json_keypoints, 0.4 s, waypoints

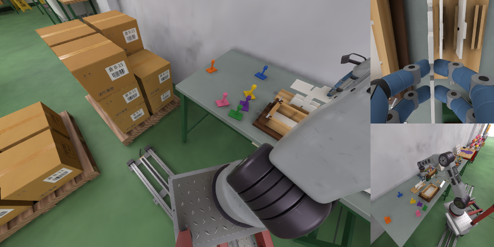R 543 -540 149, -3 3 -100, 55 -83 -4, 0, tips 19 -8 146, 18 8 146, -18 8 146, -18 -8 146. Base. Camera 292 175 519, 54 -12 -83, -21 -98 0
{"arm": {"points": [546.2, -543.3, 268.4, 537.5, -531.2, 148.9, 548.6, -547.8, 148.1], "thumb": [18.6, -8.0, 145.8], "index": [18.4, 7.8, 145.8], "middle": [-18.4, 7.7, 146.2], "ring": [-18.4, -8.0, 146.2]}, "base": [0.0, 0.0, 0.000]}

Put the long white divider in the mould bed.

{"arm": {"points": [459.9, -434.2, 265.0, 454.0, -425.4, 145.1, 465.2, -442.0, 144.9], "thumb": [18.6, 1.5, 141.4], "index": [18.4, -6.6, 138.5], "middle": [-18.4, -7.4, 139.1], "ring": [-18.4, 7.5, 138.9]}, "base": [0.0, 0.1, 0.000]}
